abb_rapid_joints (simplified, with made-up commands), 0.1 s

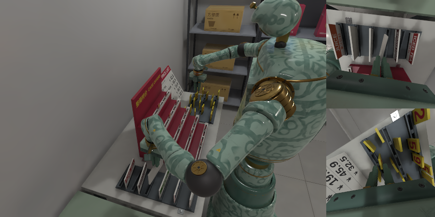R joints 56 63 -68 92 100 -92 -25, 448 -402 96, 0 0 -100, -99 17 0, 16. L joints 57 64 -66 109 102 -101 -20, 418 338 135, 1 0 -100, 100 -5 1, 5. Torso joints 378. Base. Camera 138 834 824, 35 -74 -58, -91 -40 -3
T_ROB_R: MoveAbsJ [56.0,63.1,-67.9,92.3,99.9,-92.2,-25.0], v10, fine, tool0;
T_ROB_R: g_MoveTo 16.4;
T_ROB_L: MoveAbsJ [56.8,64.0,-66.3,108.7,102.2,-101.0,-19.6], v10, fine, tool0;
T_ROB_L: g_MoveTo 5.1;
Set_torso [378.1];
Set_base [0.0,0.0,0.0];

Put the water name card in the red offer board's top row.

T_ROB_L: MoveAbsJ [62.6,61.3,-65.7,110.3,109.4,-110.1,-31.9], v300, fine, tool0;
T_ROB_L: g_MoveTo 0.0;
